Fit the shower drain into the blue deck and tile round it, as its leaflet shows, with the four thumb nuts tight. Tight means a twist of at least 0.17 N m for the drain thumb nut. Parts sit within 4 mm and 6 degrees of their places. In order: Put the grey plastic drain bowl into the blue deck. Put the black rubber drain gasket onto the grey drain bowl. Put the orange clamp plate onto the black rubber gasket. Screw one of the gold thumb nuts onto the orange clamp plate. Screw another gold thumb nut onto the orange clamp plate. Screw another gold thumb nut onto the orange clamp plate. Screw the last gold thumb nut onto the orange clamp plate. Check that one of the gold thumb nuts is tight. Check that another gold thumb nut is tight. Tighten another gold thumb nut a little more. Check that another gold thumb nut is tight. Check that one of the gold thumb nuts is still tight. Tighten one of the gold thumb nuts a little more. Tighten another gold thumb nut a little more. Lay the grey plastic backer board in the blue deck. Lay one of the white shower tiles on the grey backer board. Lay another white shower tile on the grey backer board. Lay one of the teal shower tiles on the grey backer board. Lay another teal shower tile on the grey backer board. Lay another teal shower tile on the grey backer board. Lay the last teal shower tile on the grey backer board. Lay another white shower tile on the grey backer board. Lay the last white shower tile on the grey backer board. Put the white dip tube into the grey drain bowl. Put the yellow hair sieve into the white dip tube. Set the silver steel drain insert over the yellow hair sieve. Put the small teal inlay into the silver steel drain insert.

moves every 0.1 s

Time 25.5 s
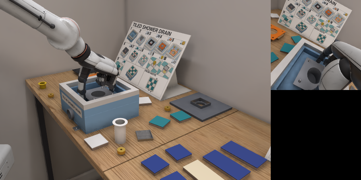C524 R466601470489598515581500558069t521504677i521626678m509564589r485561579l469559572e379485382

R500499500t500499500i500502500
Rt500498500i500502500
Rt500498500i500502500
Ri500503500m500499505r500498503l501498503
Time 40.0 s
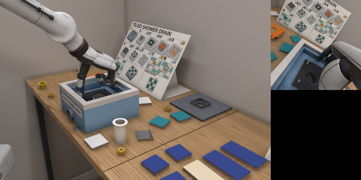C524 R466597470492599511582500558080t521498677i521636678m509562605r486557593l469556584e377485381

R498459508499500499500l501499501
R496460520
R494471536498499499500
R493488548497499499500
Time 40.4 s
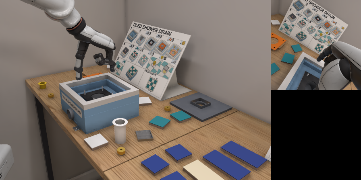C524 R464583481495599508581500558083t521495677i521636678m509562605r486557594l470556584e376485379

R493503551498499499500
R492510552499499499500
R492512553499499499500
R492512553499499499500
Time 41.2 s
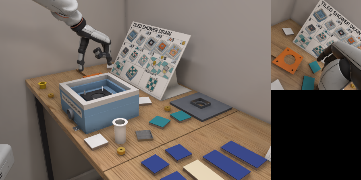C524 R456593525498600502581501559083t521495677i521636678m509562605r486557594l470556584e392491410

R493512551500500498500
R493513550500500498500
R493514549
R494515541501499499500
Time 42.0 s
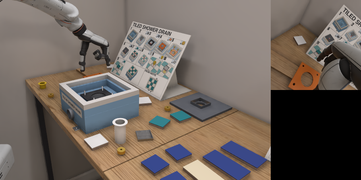C524 R452603552500600500581500559083t521495677i521637678m509562605r486557594l470556584e397505435

R500499499
hold
R500503499
R500511498
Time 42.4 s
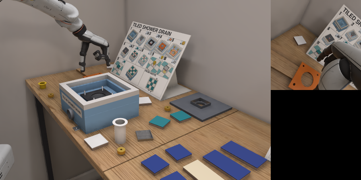C524 R452604552500600500580500559083t521495677i521637678m509562605r486557594l470556584e397505435

R500520498
R500525498500499500500
R500525498
R500520499
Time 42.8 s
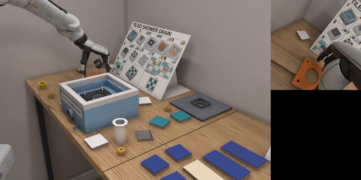C524 R452615552500600500580500560083t521495677i521636678m509562605r486557594l470556584e398507438

R499512499
R499506499
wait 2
Rt500502500i500497500
Rt500508500i500491500
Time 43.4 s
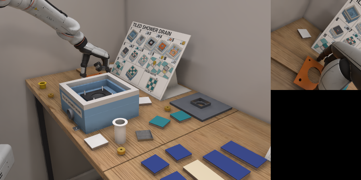C524 R452617552500600500580500560082t521496677i521636678m509562605r486557594l470556584e398508439

Rt500511500i500488500
Rt500511500i500495500
Rt500503500i501495500
hold
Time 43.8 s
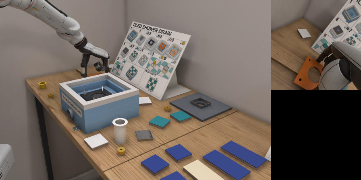C524 R452617552500600500580500560068t521505677i521628678m509562605r486557594l470556584e398508439

Rt500506501i501488501m500500497r500501496l500500497
Rt501514501i501484501m500500495r500500496l501500496
Rt501516500r500500496l501501496
Rm500500495r500500496l501501496
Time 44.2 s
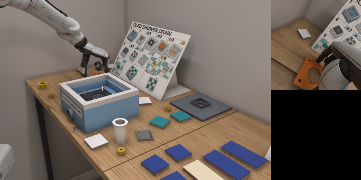C524 R452617552500600500580500560068t522504677i522624678m509562601r486557590l470556581e398508439

Rm500500496r500500496
Ri500485500m500500496r500501496l501501497
Rm500500496r500501496l500501497
Rm500500496r500501496l500501497
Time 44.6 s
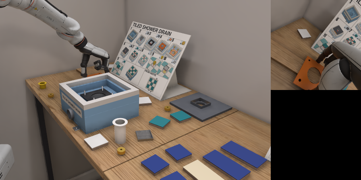C524 R452617552500600500580500560067t522505677i521625678m509562596r486558585l470557577e398508439

Rm500500496r500501496l500501497
Rm500500496r500501496l500501497
hold
R500499498m500502498r499502498l500501498
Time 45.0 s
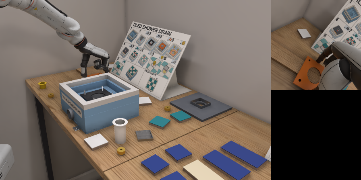C524 R452617552500600500580500560067t522505677i521625678m509562591r486559581l469559573e398508439

R500498498
hold
hold
hold
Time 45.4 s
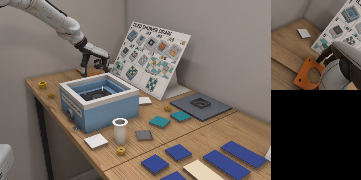C524 R452617552500600500580500560068t522505677i521625678m509564590r485560580l469559572e398508439

R499489499
R500476498
R500459496
R501451491
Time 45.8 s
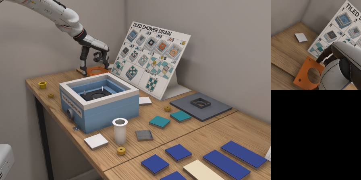C524 R452605551500600501580499560068t522505677i521625678m509564590r485560580l469559572e397505435

R503450479500501501500
R505458465
R506473454
R506485448
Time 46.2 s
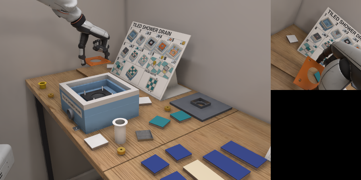C524 R455590535500600501581499559068t522505677i521625678m509564590r485560580l469559572e394496421

R508493444
R508495443
R508497442499501500500
R507496444
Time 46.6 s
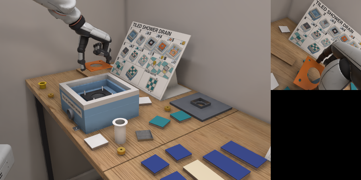C524 R459588511500600502581499559068t522505677i521625678m509564590r485560580l469559572e390488403

R507496444
R508496443
R508497444
R508498443498501501500t499515501m500500499r500501499
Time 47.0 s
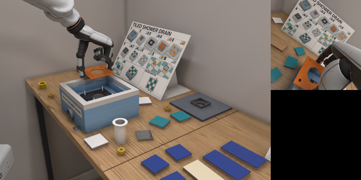C524 R463586487500600502581499559068t522505677i521625678m509564590r485560580l469559572e382485386

R507506446
R506515452
R504521467
R502521485
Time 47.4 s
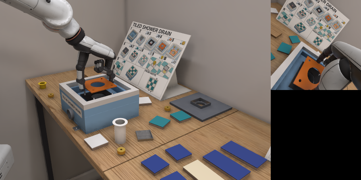C524 R466593470499600501581500558068t520505677i521625678m509564589r486561579l469559572e376485379

R501514496
hold
hold
hold
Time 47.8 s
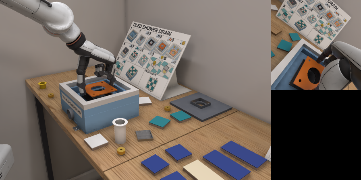C524 R466595469499600500581500558068t521505677i521625678m509564589r486561579l469559572e377485380

Rt501516500
hold
hold
R500500501
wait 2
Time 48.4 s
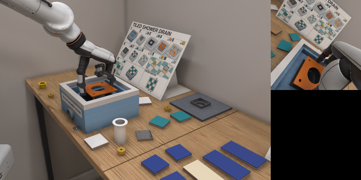C524 R466595470499600500581501558068t521505677i521625678m509564589r486561579l469559572e377485380

hold
R499501500
R499503501
R499504501
R499505501500501499500
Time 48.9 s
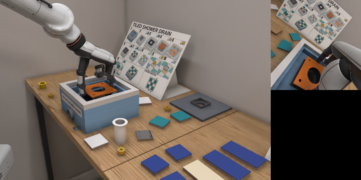C524 R466597470499600500581501558068t521505677i521625678m509564589r486561579l469559572e378485380

R499505500
R499505500
R500505500
R500505500
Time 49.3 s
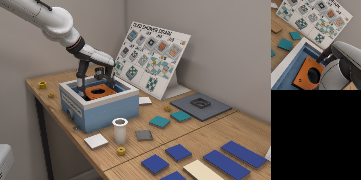C524 R466599470500600500582500558068t521505677i521625678m509564589r486561579l469559572e378485381

R500505499t502515501
R500505499
hold
R499501500
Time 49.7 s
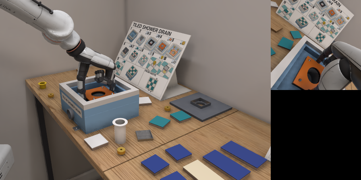C524 R466601470500600500582500558068t522505677i521625678m509564589r486561579l469559572e379485382

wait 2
Rt500512500i501489500
Rt500504500i500496500
Rt500499500i500501500
Rt500499500i500501500
Rt500498500i500501500
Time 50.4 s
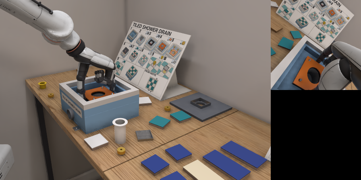C524 R466601470500600500582500558071t522503677i521627678m509564589r486561579l469559572e379485382

hold
hold
Ri500501500m500500501r500500501l500500501
Ri500503500m500499507r500499502l500499502
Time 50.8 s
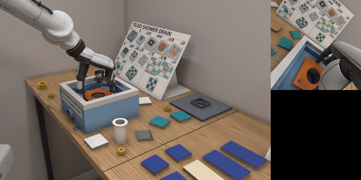C524 R466601470500600500582500558072t522502677i521627678m509564589r486561579l469559572e379485382

Rm500499508r500497509l501497508
Ri501503500m500500508r500498506l501498505
Rm500500508r500496506l501498508
Rm500499507r500498505l501499506
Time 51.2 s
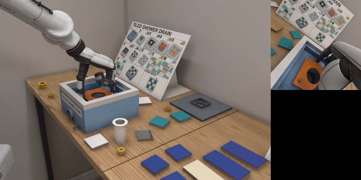C524 R466601470500600500582500558074t522502677i521630678m509563599r486558587l469557579e379485382

R500498500m500499506
R500492500r500500503
R500484500m500500502r500501502
R500471499r500501502
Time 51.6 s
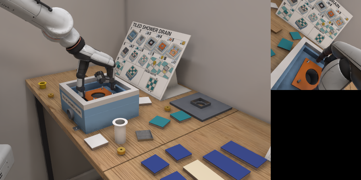C524 R466598470500600500582500558073t522502677i522631678m509562605r486556592l470556584e378485381

R500462499r500501502l500500501
R500466500
R500478500
R500490500
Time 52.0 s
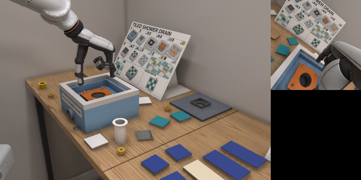C524 R466585470500600501582499558073t522502677i522631678m509562605r486557594l469556585e374485376

R500496500
hold
hold
Rt500499500i500501500m500500501
Rt500496500i503506500m499501516
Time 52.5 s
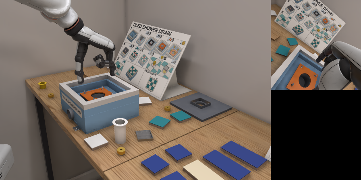C524 R466584470500600500582500558074t522501677i522631678m509562606r486557594l469556585e374485376

Rt500490500i507512500m498513545
Rt500486499i508513500m499553566
Rt500487498i509507500m501582553
Ri506506499m502572526
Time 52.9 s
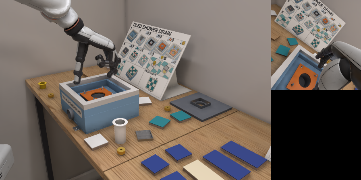C524 R466584470500600500582500558128t521486676i532645678m508625678r486557594l469556585e374485376

Rm502535503
Rm501512500
Rm500504500
hold
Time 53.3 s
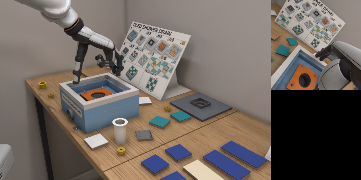C524 R466584470500600500582500558137t521484675i534649677m509648678r486557594l469556585e374485376

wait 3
R498491501500497500500t500505502i500497501m500499500
R493484504500494500500t500512502i500491501m500494500
R478489513500489500500t500516501i500486501m500488500
R462502523500484500500t500513500i500489500m500488500
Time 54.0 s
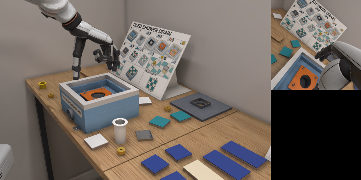C524 R461580473500600500576500565124t522496677i534639679m509643678r486557594l469556585e372486374

R455511528500481500500t500509500i500490500m500488500
R454515529500480501500t500510500i500489500m500488500
R455516528501478501500t500514500i500489500m500488500
R454517528501476501500i500490500m500488500
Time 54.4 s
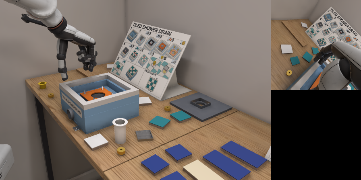C524 R442586484501600499553500585095t522510677i534625678m509627678r486557594l469556585e373486373

R455516527501476501500t500510500i500489500m500488500
R455516527501475502500t500509500i500489500m500488500
R455519528501476502500t500509500i500489500m500488500
R456522527501477502500t500509500i500488500m500488500
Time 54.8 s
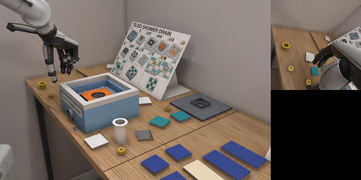C524 R425592494502600499523501597072t522521677i534613678m509614678r486557594l469556585e378485379

R463529523501478502500t500509500i500487500m500488500
R470536518502479502500t500509500i500493500m500489500
R482535511502485502500t500509500i500494500m500495500
R492527504502492502500t500503500m500497500
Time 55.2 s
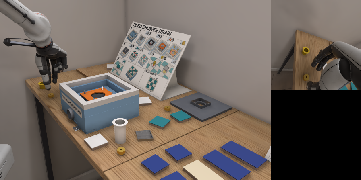C524 R409607503501600499490501599045t522533677i534600678m509598678r486557594l469556585e383486391

R498514500501497501500t500499500i500498500
Rt500503499i500497499m500497499r500500499l501500499
Rt500502500i500499500m500499500r500500501l501500500
hold
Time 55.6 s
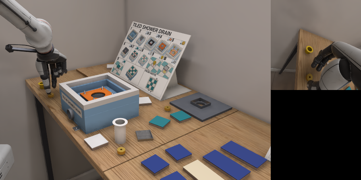C524 R409611503501600500487500599041t522535676i534597678m509597678r486557593l470556585e384486394

R500501499i500501500r500500501
R500507498501500501500
R500513496501499501500
R500516497
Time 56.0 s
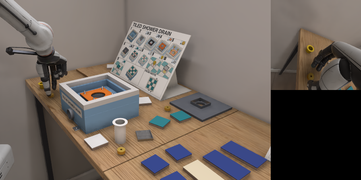C524 R409614503500600501486499599041t522535677i534597678m509597678r486557594l470556585e385486395

R500515498
R500509499
hold
hold
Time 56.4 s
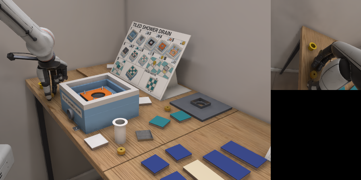C524 R409618502499600501486499599040t522536677i534597678m509597678r486557594l470556585e386487398

Rt500503500i500498500m500497500
R500501500t500505500i500495500m500495500
Rm500495500
Rt499506500i500495500m500495500
Rt499507499i500495500m500495500
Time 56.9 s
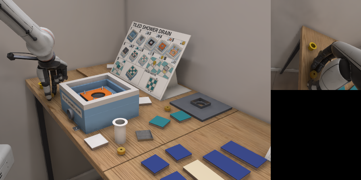C524 R409618502499600500486500599034t522537677i534592678m509591678r486557594l470556585e386487398

Rt499507499i500495500m500495500
Rt500507499i500495500m500495500
Rt500506500i500495500m500495500
Ri500495500m500494500
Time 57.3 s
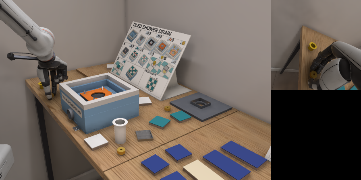C524 R409618502500600500486500599023t521542677i534586678m509585678r486557594l470556585e386487398

Rt500506500i500495500m500494500
Rt500508499i500495500m500494499
Rt500503499i500495500m500500499
Ri500494500
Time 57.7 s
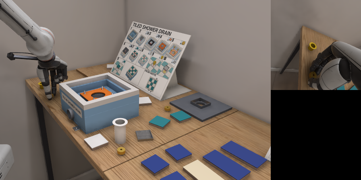C524 R409617502500600500486500599018t521542678i534581678m509581679r486557594l470556585e386487398

Rt500508498i499499499m500497498r500500499l500500499
Rt501513497i499498498m500494498r500500496l500500497
Rt501517496i499497498m500492498l501500496
Ri499495498r500500496
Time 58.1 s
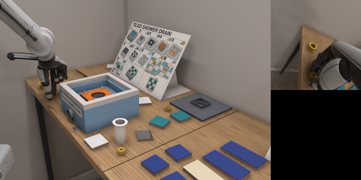C524 R409618502500600500486500599016t521544677i534580678m509581678r486557591l470556582e386487398

Rr500500496l501501496
Rr500500496
Rr500500496l501501497
Rr500501496l500501497
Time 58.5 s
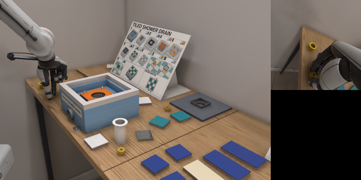C524 R409618502500600500486500599015t521544677i534579678m509581678r486557587l470557578e386487398

hold
Rm499493497r499501496l500501497
R500500500
R500492500r499501497l500501497
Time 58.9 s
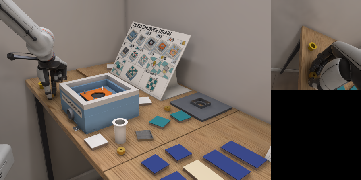C524 R409618502500600500486500599015t521544677i534580678m509581678r486558582l470558575e386487398

R501480499500498500500
R505463496500492500500
R511454491500486500500r500502499l500501499
R520454485500481500500
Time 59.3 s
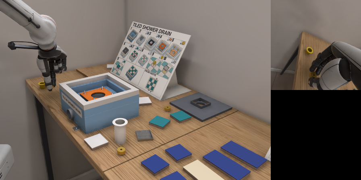C524 R410607502500600501478499598015t521545677i534580678m509581678r486558581l469559573e384486391

R529460478499477500500
R536471473499476501500m500492496r500502499
R540478470498476501500
R542481469498476501500
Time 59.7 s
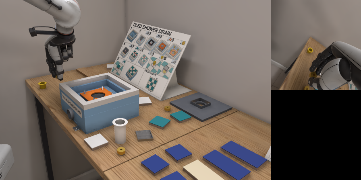C524 R423591492500600503447498585015t521544677i534580678m509581678r486561580l469560572e387486391

R542483469497477500500
R543485468497477500500
R542489469497477501500
R539504471497475501500
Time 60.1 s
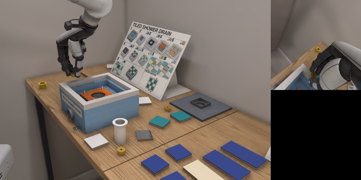C524 R444583478499600503419497558015t521544677i534580678m509581678r486561579l469560572e398489398

R533519475497476500500
R520526485497483500500
R508523494497490500500
R501513498
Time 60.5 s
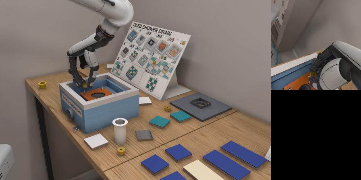C524 R453593471498600502406498535015t521544677i534580678m509581678r486561579l469560572e410494405

hold
R499499499
hold
hold
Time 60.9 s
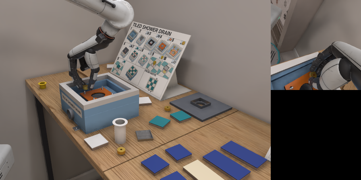C524 R454594471499600500406499534015t521544677i534580678m509581678r486561579l469560572e410494406

R498501500501500499500
R497501500
R496501500501500499500
R497501500501500499500
